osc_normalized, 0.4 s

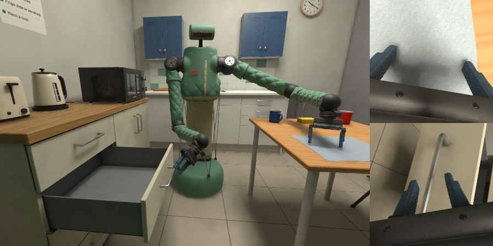R 847 -87 619, 62 -57 -54, 40 -37 84, 44. L 781 642 766, 34 -16 -93, -42 -91 0, 110. Camera 1649 34 1066, -97 -10 -24, -10 99 0

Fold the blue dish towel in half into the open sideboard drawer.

[-0.021, 0.020, 0.018, 0.000, 0.000, 0.000, 0.20, 0.004, -0.001, -0.020, 0.000, 0.000, 0.000, -1.00]
